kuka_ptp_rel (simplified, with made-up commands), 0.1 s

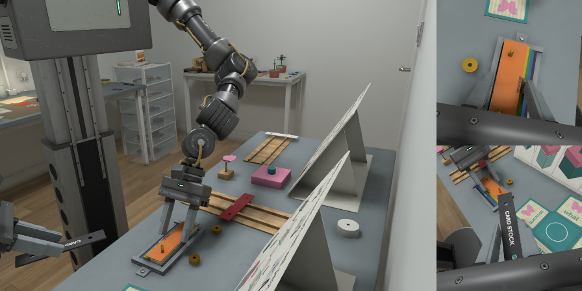R joints 48 62 -83 94 -26 21 -140, 472 -292 144, 21 76 -62, 96 -27 0, 27. L joints 46 12 -82 76 -39 -23 -128, 480 -54 39, 15 -54 -83, -96 -27 0, 49. Torso joints 884. Base. Camera 990 -407 487, -66 65 -37, 71 70 -3

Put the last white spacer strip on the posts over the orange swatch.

R: GRIP(22.5)
L: PTP_REL {A1 0.13, A2 0.25, A3 0.13, A4 0.71, A5 -0.36, A6 -0.28, A7 0.43}
L: GRIP(54.0)
